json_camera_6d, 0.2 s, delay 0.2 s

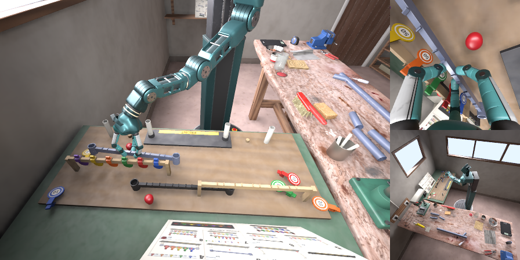R -247 86 683, -5 91 42, 91 -13 39, 24, tips 0 -25 152, 9 5 151, -22 13 153. Base. Camera 612, 1 -71 -71
{"arm": {"position": [-0.247, 0.086, 0.683], "rotation": [-0.411, -0.402, 0.818, 0.911, -0.134, 0.391], "gripper": 0.024, "thumb": [0.000, -0.025, 0.152], "index": [0.009, 0.005, 0.151], "middle": [-0.022, 0.013, 0.153]}, "base": [0.000, 0.000, 0.000]}

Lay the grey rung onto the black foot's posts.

{"arm": {"position": [-0.186, 0.031, 0.677], "rotation": [-0.420, -0.440, 0.794, 0.907, -0.178, 0.382], "gripper": 0.009, "thumb": [0.000, -0.022, 0.151], "index": [0.000, 0.000, 0.146], "middle": [-0.019, 0.011, 0.152]}, "base": [0.000, 0.000, 0.000]}
